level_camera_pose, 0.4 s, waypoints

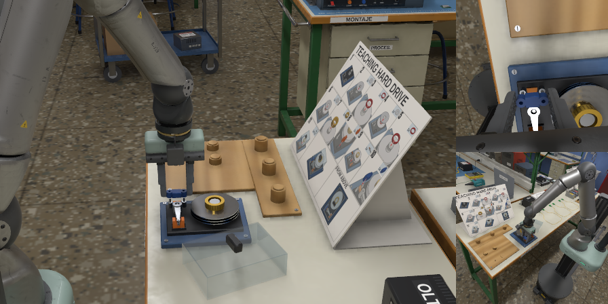R -100 659 1108, 0 100 1, 99 0 11, 40. Camera 712, 0 46 89, 100 0 0
R475665527500600501599500511040

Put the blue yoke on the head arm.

R475665527500600500599500511033
